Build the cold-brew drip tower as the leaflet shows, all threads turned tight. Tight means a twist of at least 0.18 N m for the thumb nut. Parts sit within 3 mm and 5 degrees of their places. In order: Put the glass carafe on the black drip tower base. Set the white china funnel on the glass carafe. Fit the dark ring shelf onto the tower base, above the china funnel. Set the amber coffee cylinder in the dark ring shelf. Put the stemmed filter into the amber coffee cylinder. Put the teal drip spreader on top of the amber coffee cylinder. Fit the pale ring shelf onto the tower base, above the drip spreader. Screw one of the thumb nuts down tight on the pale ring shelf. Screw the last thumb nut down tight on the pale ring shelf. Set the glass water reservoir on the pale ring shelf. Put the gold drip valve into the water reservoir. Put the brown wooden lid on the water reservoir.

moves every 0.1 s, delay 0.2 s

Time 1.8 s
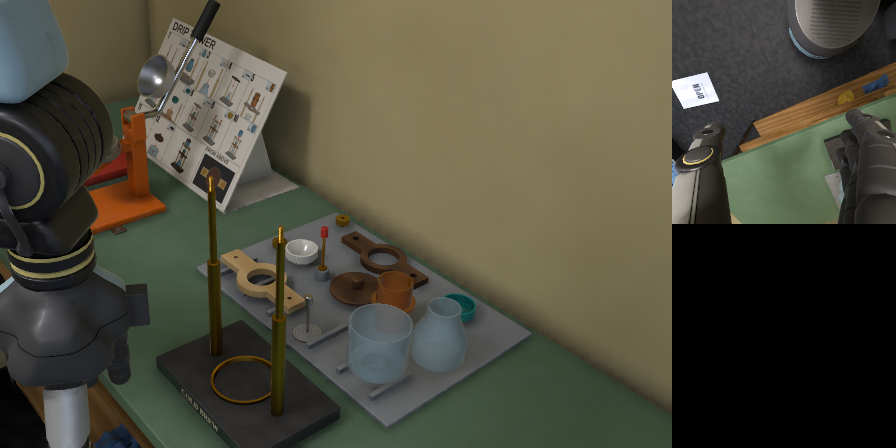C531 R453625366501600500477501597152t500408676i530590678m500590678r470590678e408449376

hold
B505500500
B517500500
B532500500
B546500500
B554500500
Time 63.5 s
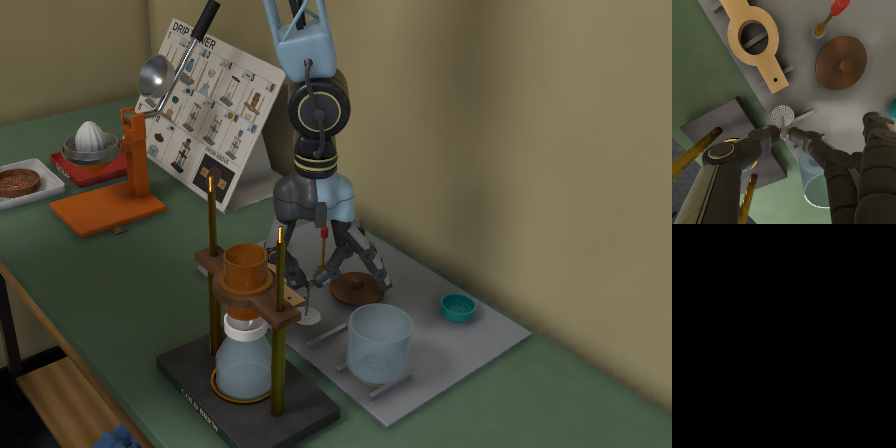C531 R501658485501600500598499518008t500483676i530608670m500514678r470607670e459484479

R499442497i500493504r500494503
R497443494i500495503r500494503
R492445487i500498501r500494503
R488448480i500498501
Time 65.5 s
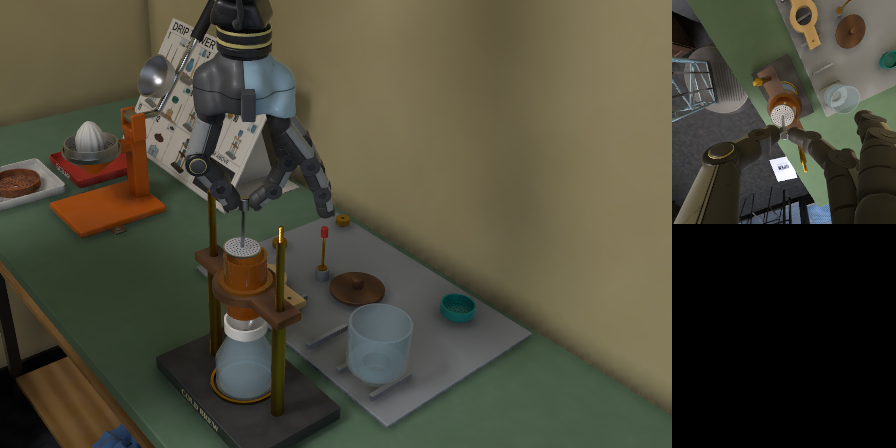C531 R480610452500600500598500518008t500483676i530600675m500514678r470594677e431435454

R500500500
hold
hold
R500502500500500498500
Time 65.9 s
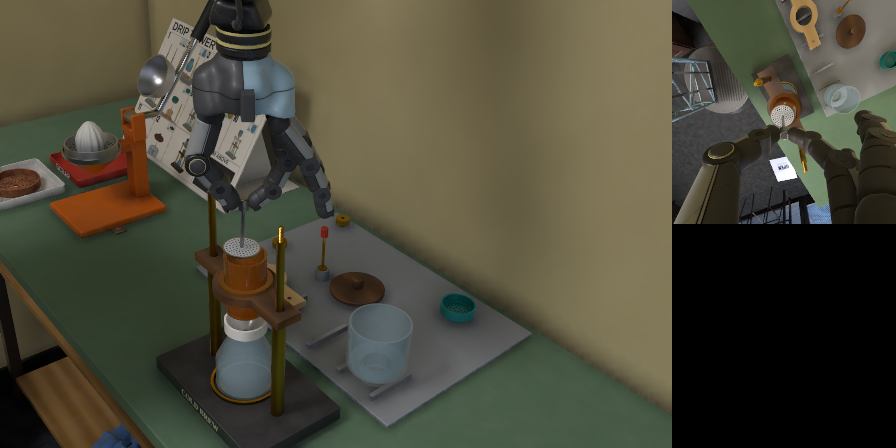C531 R479610452500600500598500518008t500483676i530600675m500514678r470594677e431435454

R501504500500500497500
R501505500501500497500
R500505500
R500505499
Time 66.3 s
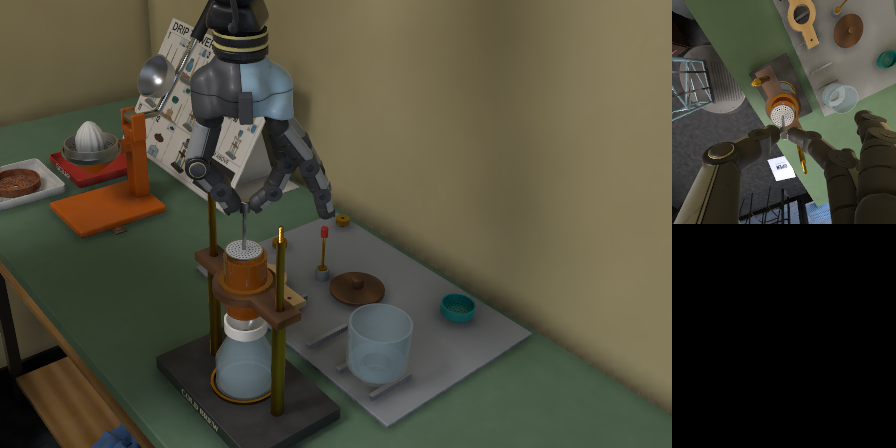C531 R480611452503600500598497518008t500483676i530600675m500514678r470594677e431435453

R499505500
hold
R500501500
hold
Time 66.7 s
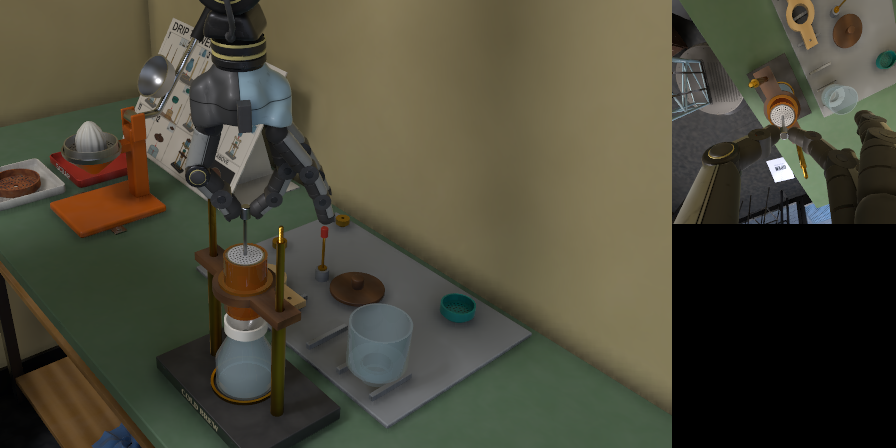C531 R480613452504600501598496517008t500483676i530600675m500514678r470594677e433437452

hold
R500509500
R500518500
R500526499
R500528499
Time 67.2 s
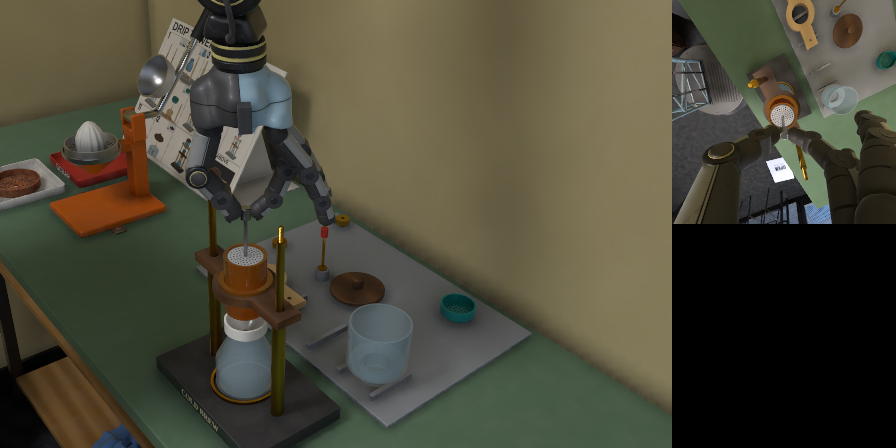C531 R480614452504600501598496518008t500483676i530600675m500514678r470594677e435438452

R499522500
R500514500
R500507500
R500504500
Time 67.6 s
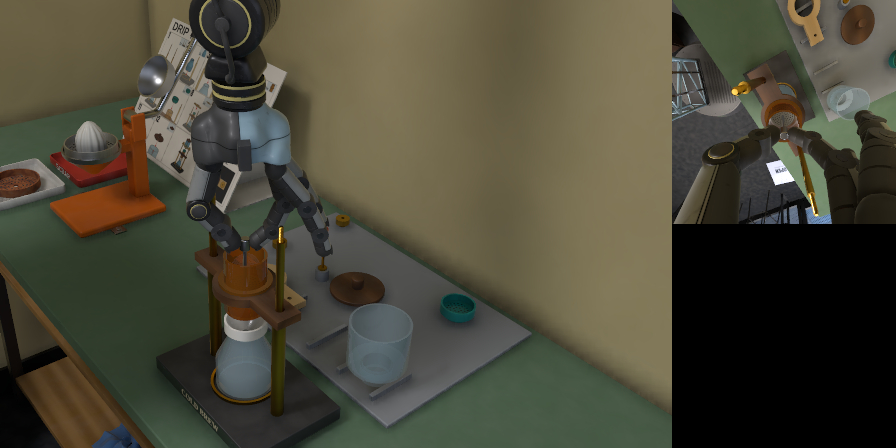C531 R480625452503600501598497517008t500483676i530600675m500514678r470594677e443445451

hold
hold
hold
Rt500504499m500493498
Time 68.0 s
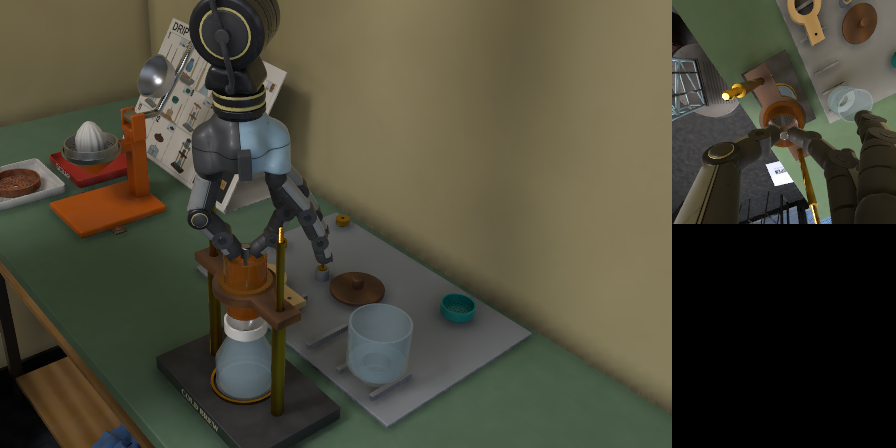C531 R480627452504600501598496518008t500483676i530600675m500514678r470594677e445447451

Rt500499500m500499500
Rm500501500
hold
Rt500499500m500501500
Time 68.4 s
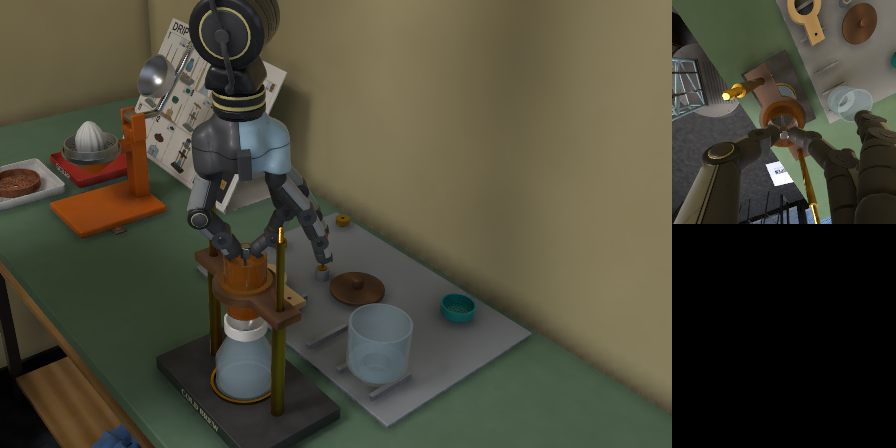C531 R480627452504600501598496518009t500482676i530600675m500515678r470594677e445447451

hold
Rt500497500m500502499
hold
Rt500496500
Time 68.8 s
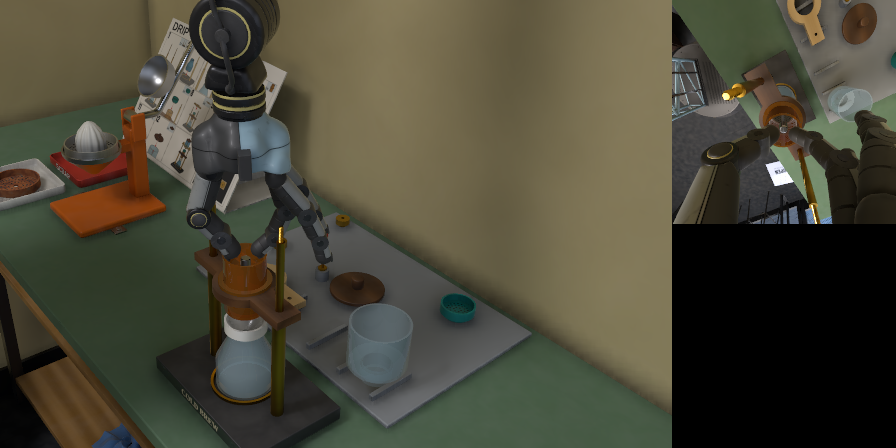C531 R480627452504600501598496518011t500482676i530600675m500517678r470594677e445447451

Rm500501500
R500498500t500497500
R500494500
R500487500
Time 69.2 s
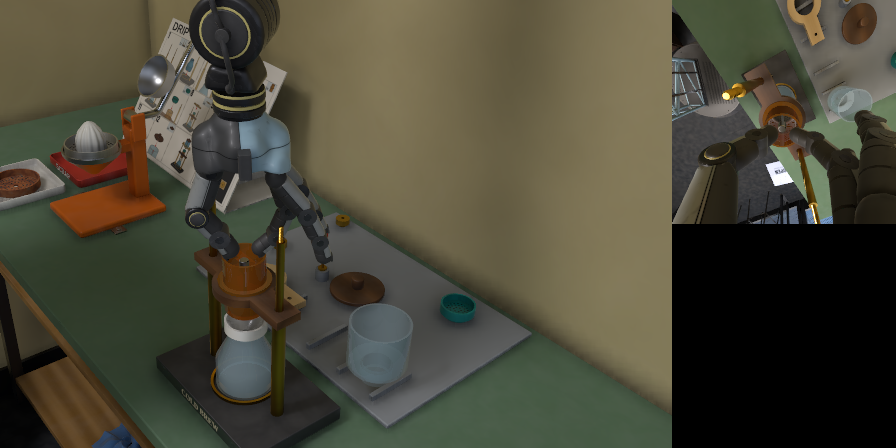C531 R480627452504600501598496518015t500480675i530600675m500518677r470594677e445447451

R500480499i500503498r500504498
R499481500t500501500i500514492r500516491
R500490500i500515490r500517491
Ri500514491r500516490
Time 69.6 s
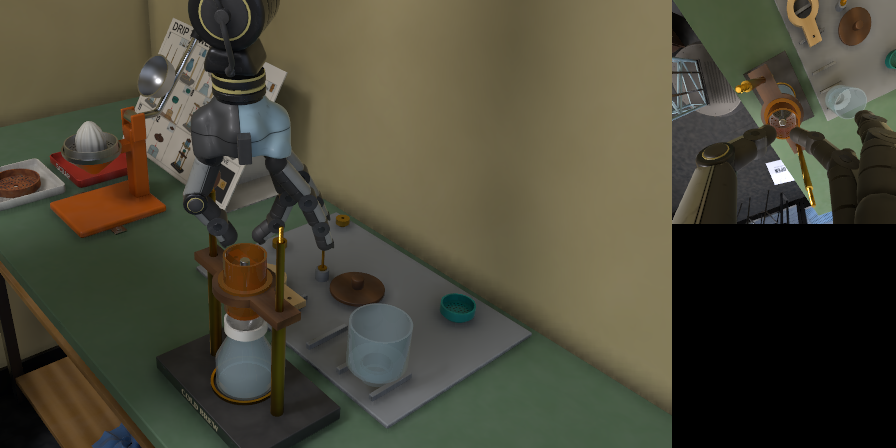C531 R480621452504600501598496518017t500478675i530601674m500518677r470596676e441443451

Ri500506495r500516489
Ri500508494m500501501r500513490
R500495500t500496501m500505501r500510492
R501488501t500492500m500509500
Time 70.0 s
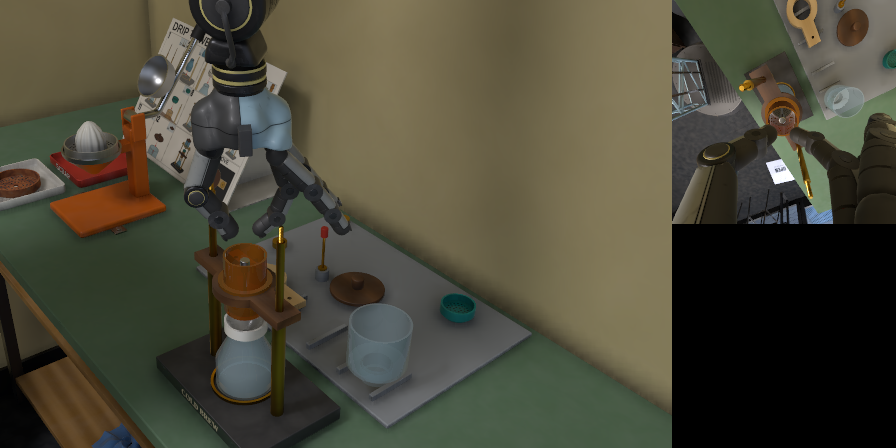C531 R480620452504600501598496518016t500479675i530614666m500518677r470618663e439441451

R510489507500494500500t500489500i500505496m500511500r500503497e492496508
R524500516500483500500t500488500i500505495m500512500
R536512523500475501500t500487500i500505495m500512500
R543518526499471501500t500487500i500505496m500512500r500504496
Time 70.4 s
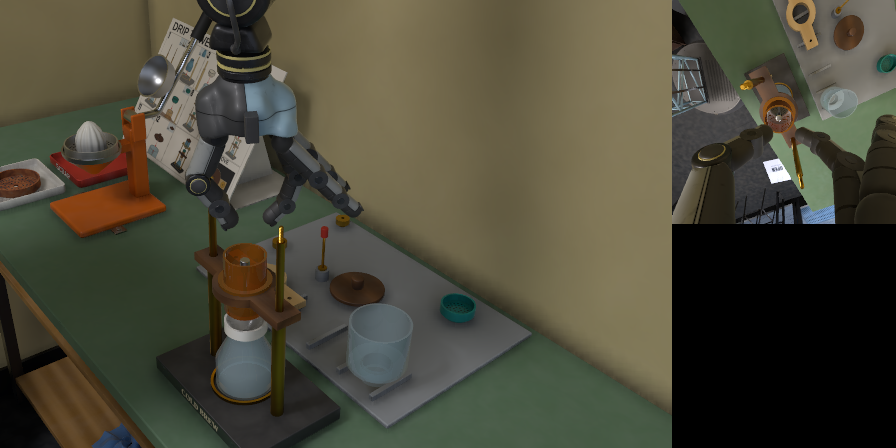C531 R482616454504600501597496524032t500471676i530620661m500527678r470622659e437439452

R543518527500471500500t500487500m500512500r500504496
R542517528500471499500t500488500m500512500
R543518527501471500500t500488500i500502498m500511500
R544519527501471500500m500508500r500503497
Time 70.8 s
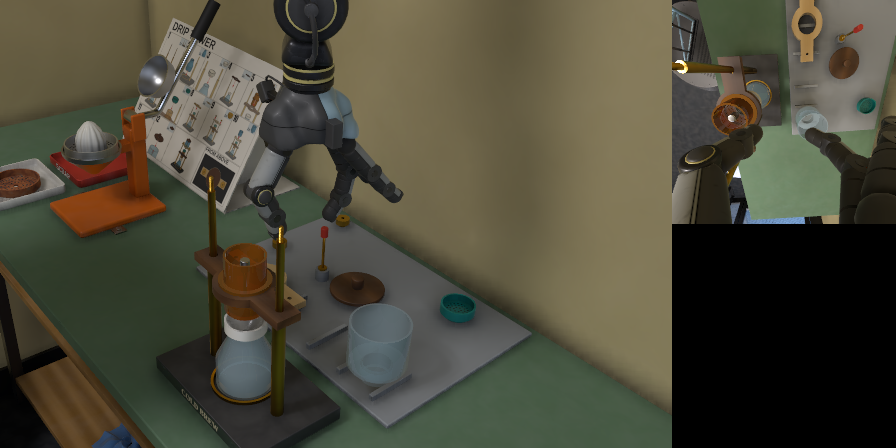C531 R500623464502600501580498561060t500457676i530624658m500541678r470622659e446449456

R544519527500471499500
R543518528500471499500
R543517528501471499500t500499500
R543518527501471499500
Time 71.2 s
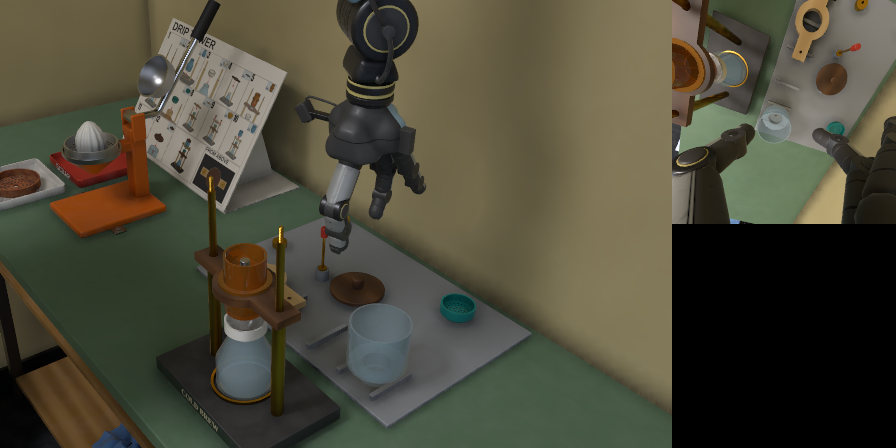C531 R518631475501600501547499588079t500448676i530625657m500550678r470621660e457463457

R543518526500471499500r500503497e521540503
R543518528500471499500e521544504
R543519529500471499500e520547503
R543520527501471499500r500503497e519550501
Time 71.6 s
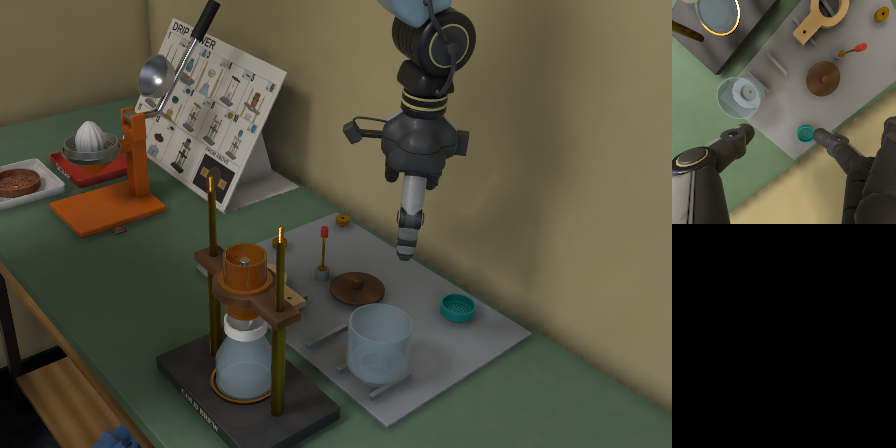C531 R537638486500600501506499600079t500448676i530625657m500550678r470621661e466479457

R540525525501471499500e517555503
R536531523501472499500e514560506
R528539519500478499500r500503497e509561510
R519543513e505557512
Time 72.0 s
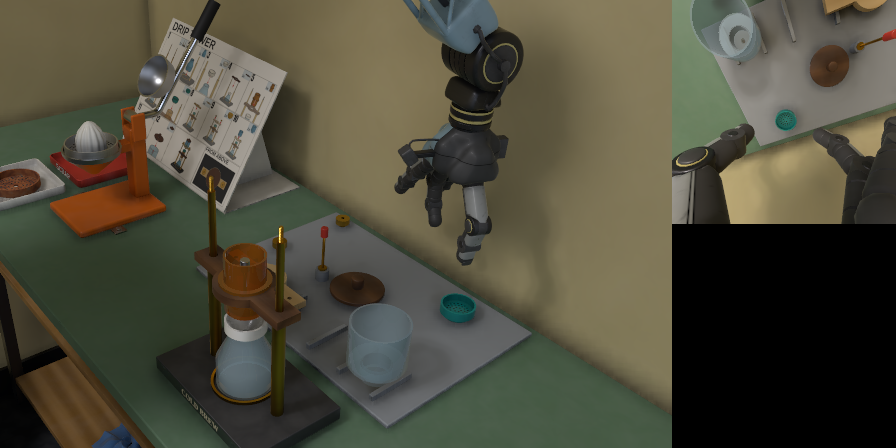C531 R554648497499600501464499593079t500448676i530625657m500550678r470619662e475501458

R510539507r500503497
R504529503501500498500r500507494
R501518501
R499512500
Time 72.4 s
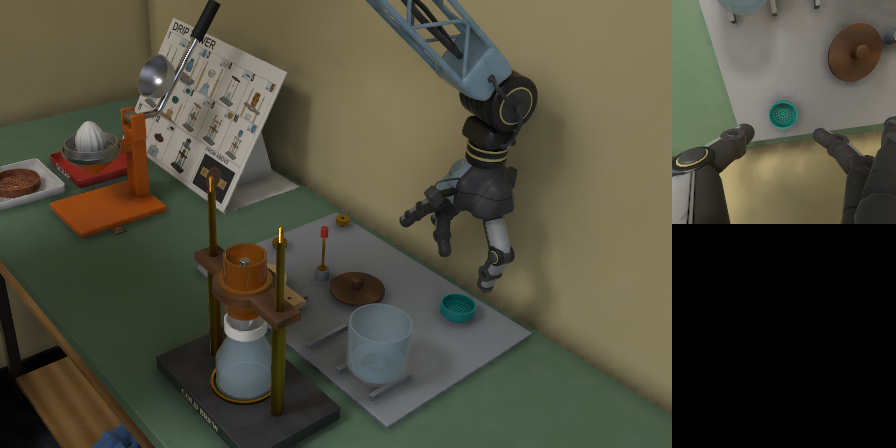C531 R562664502499600500451500587079t500448676i530625657m500550678r470617663e478525462

R500507500r500503497
R500504500
hold
hold
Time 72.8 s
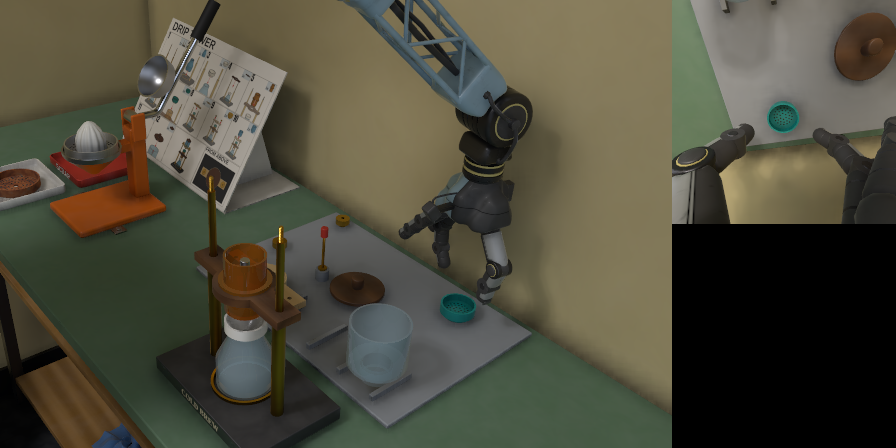C531 R562669502500600500450500587079t500448676i530625657m500550678r470624658e478530462

R499500500
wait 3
R500506499t500504500m500497500
R500513499t500505500m500495500
R499521498
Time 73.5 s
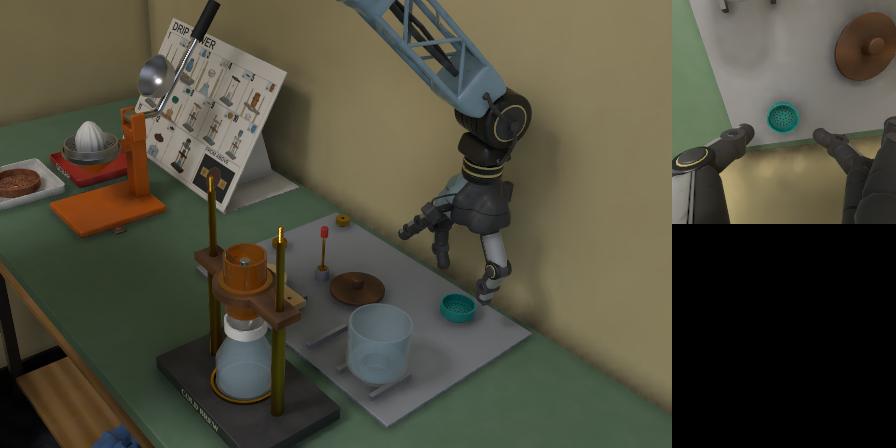C531 R562669502500600501450500587079t500448676i530625657m500550678r470624657e478530462

R499523499i500499501m500495500r500499501
R499521499t500501500i500499500m500499500r500501500
R500516500t500502500i500499501m500497500r500500501
R500512500t500501500i500501499m500500499r500500499
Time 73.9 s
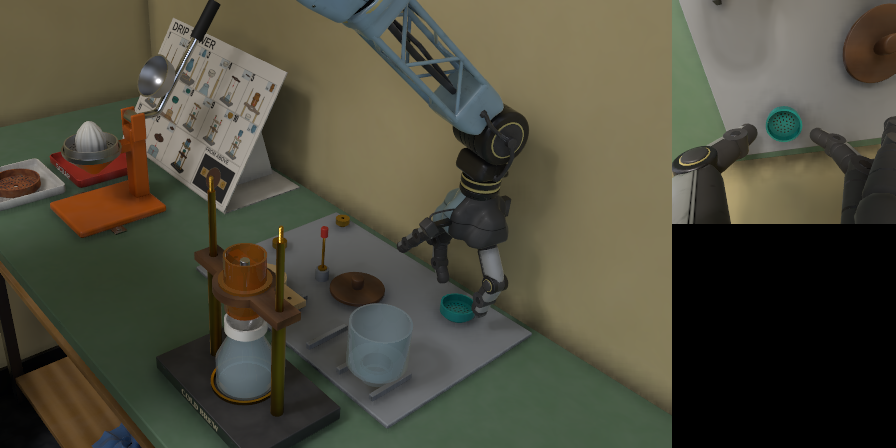C531 R561676501500600500450500587071t500452676i530625657m500546678r470624657e478537462

R500510500i500501499m500501500
Rm500501500r500501499
hold
hold
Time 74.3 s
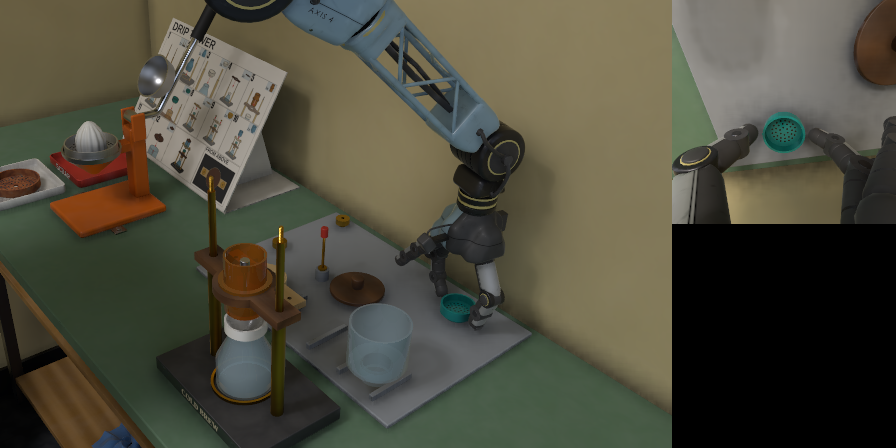C531 R561682501500600500450500587069t500453676i530625657m500544678r470624657e477543463

hold
Rt500502500m500498500
Rt500505500m500495500
R500500500t500509500
Rt500505500m500495500
